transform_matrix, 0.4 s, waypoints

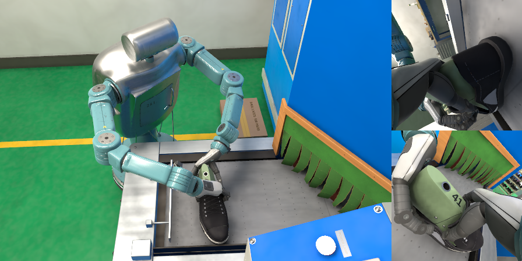R 711 -215 97, -10 8 -99, 64 76 0, 72, tips 15 3 125, 21 89 126, 4 91 125. L 672 -189 103, 69 -57 -44, 64 77 1, 87, tips 16 4 125, 20 -98 125, 4 -98 125. Camera 1135 -699 1135, -49 49 -73, 73 69 -3
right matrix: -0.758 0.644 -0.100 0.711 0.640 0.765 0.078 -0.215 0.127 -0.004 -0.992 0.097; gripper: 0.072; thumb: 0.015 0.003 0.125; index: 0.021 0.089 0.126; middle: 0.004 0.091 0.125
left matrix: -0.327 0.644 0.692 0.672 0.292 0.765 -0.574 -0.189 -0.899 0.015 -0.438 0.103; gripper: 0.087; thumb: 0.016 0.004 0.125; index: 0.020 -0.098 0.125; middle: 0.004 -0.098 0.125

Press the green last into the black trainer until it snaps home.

right matrix: -0.757 0.645 -0.099 0.712 0.641 0.764 0.078 -0.216 0.126 -0.004 -0.992 0.097; gripper: 0.046; thumb: 0.018 0.049 0.117; index: 0.020 0.060 0.123; middle: 0.004 0.075 0.123
left matrix: -0.329 0.642 0.693 0.674 0.293 0.767 -0.571 -0.192 -0.898 0.015 -0.441 0.101; gripper: 0.076; thumb: 0.015 0.008 0.125; index: 0.021 -0.082 0.125; middle: 0.004 -0.083 0.125
